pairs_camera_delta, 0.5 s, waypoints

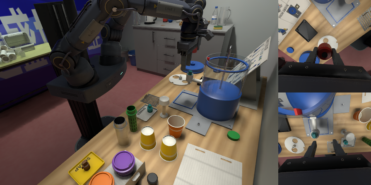R 223 -130 727, 7 83 55, -59 48 -65, 50. L 314 -258 883, 8 83 55, -99 12 -3, 43. Base. Camera 543, -7 -83 -55

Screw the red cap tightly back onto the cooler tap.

R: position x=-105 y=+40 z=-63 | L: position x=-35 y=+65 z=-86 rotation rx=+0.1 ry=+0.0 rz=+0.0 grip=-9 | base forward=+0 left=+0 turn_left=+0.0
